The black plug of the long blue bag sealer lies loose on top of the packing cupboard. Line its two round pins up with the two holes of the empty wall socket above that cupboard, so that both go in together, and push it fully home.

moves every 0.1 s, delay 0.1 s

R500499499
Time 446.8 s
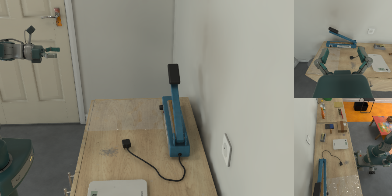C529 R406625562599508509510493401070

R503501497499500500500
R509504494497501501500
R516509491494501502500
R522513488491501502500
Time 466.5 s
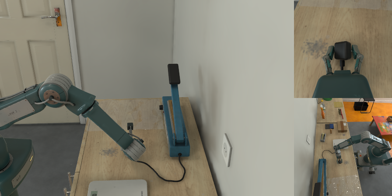C529 R474726536484556581598500519044

hold
R499499499500500500526
hold
hold
hold
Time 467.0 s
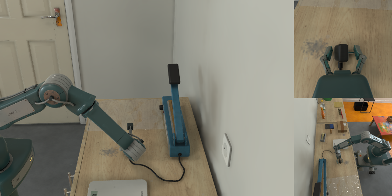C529 R474726536484556581598500519060

hold
hold
hold
hold
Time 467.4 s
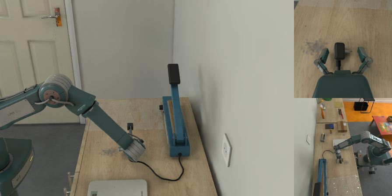C529 R474726536484556581598500519070

R499492499500501499500
R499486498501502498500
R499486497502506499500
R498488498503510499500
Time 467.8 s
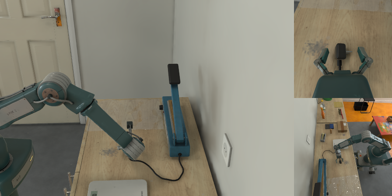C529 R474722536488556582599498516070

R498487498503514499500
R497486498504517499500
R496486497503518500500
R495487497502518500500
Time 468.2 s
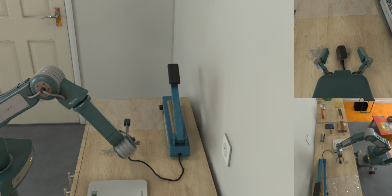C529 R474718535504552585600497497070

R495487497502518500500
R494488497502518501500
R493489497501518501500
R492491497500518501500
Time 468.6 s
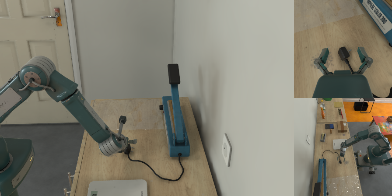C529 R472713534527550583595498470070

R492492497499518502500
R491492497498518503500
R490493497498518503500
R490494497498518503500
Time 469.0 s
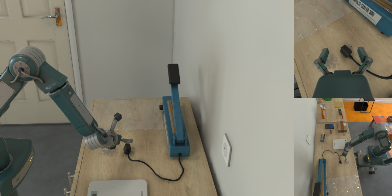C529 R469710533547552572584501445070

R490496497497518504500
R490497498497517504500
R490498497497517505500
R491499497497517506500
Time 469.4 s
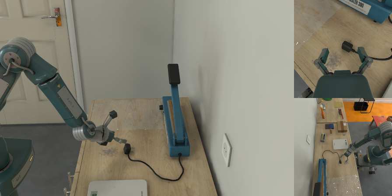C529 R465709532561557555566502425070

R491500498497517506500
R492502498498516507500
R493503498498516508500
R495503499499516508500
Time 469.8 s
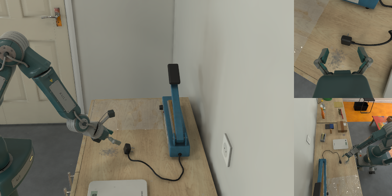C529 R462710531566565537545505411070

R496503499500514507500
R498504499500511507500
R499503500500508505500
R500501500500506503500
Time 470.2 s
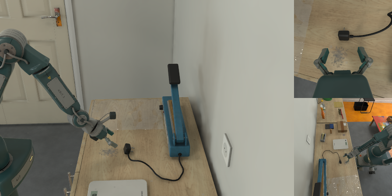C529 R460712531565573523525508403070

R499499499500503502500
hold
R499498499
hold
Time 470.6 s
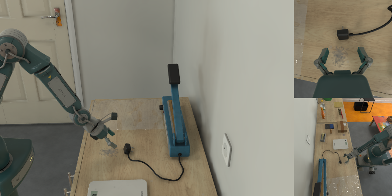C529 R461713531563575519519509402070

R500499499
R504502501499500501500
R509505503498500502500
R514509505497500504500
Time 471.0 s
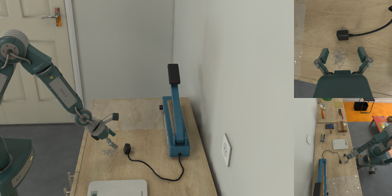C529 R462714532562576518519508402070

R517514506496500505495
R516515505496499505500
R513513504497499504494
R509509502497500503500
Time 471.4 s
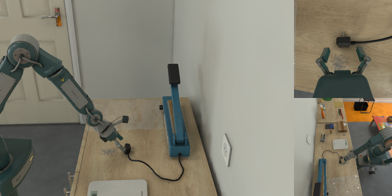C529 R469720534557581514519504402064

R505506501498500502500
hold
hold
hold
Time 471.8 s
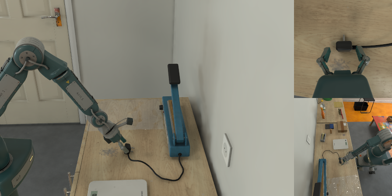C529 R472723535554583512519502402063

R499499499500500500460
R499499499500500500460
R499498499500500500460
R499498499500500500460
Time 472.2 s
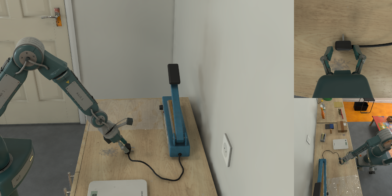C529 R472723535554583512519502402043

R499499499500500500490
R500499499500500500490
R500499499500500500490
hold
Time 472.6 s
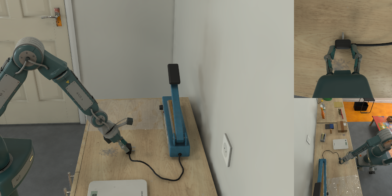C529 R472723535554583512519502402039

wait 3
R499489499501500498500
R500477499503501495500
R502464500505502492500
R504458500507503490500
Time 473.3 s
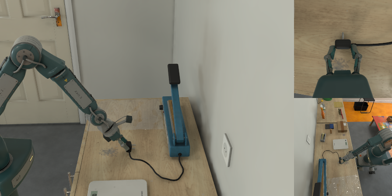C529 R472719535557581513519503402039

R505462499507503491500
R505472499506502494500
R503484499504501496500
R500493499
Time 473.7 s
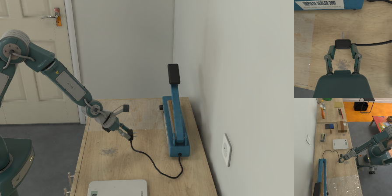C529 R474703535567572519516511402039

hold
hold
R505501496499497500500
R510503493498493500500
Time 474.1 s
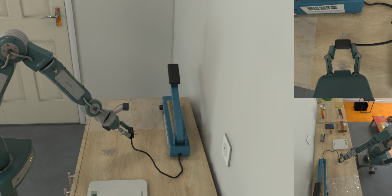C529 R474703535568571519516511402039

R514507490497490500500
R516509489497489500500
R516513489497487500500
R514514491496486500500
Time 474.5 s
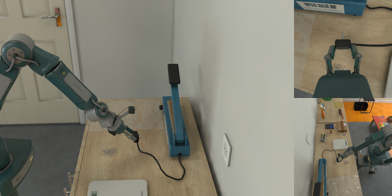C529 R480707532564572525529508405039

R511517492496485501500
R509519493496485501500
R507520494497488500500
R504519496498493500500
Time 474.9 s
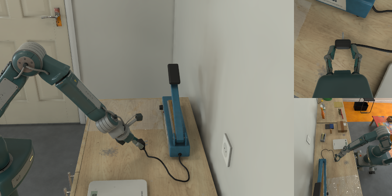C529 R486715528556575534549503413039

R501515498499497500500
R500510499
R500506499
R499503499500499500524
